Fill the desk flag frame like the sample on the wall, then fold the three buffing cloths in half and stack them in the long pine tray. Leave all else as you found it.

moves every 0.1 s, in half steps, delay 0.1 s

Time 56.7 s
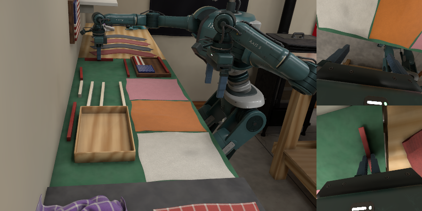C526 R429632664500600501481499598011e500577687 L554593485500600500484500599110e619572468

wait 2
R500492500
R500482500
R500466500
R503456499
R510454499500506500500
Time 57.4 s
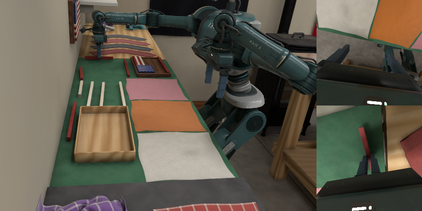C526 R429628664500600501481499598011e500575687 L554593485500600500484500599110e619572468

R519464499500514500500
R531478499500522500500
R538490498500526500500
R542498498500530500500
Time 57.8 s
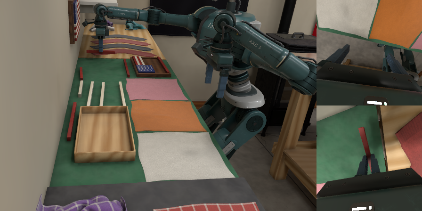C526 R432621663500600500490499600011e502573691 L554593485500600500484500599110e619572468

R543500497500530500500
R543500497501530498500
R543498497499530497500
R543498497498532499500e521498528
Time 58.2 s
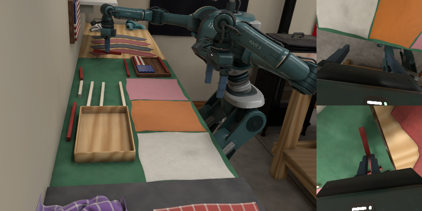C526 R442620663500600501512499599011e507574699 L554593485500600500484500599110e619572468

R543498497500532500500e525492530
R540498497500530500500e524494527
R541500496500530500500e523500524
R543498497501530498500e521502521
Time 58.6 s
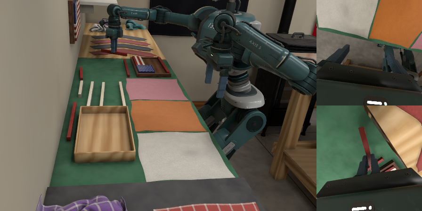C526 R451620662500600500534500594011e512573705 L554593485500600500484500599110e619572468

R543498497501530498500
R543500497500530500500
R543500497500530500500
R542498498500530500500
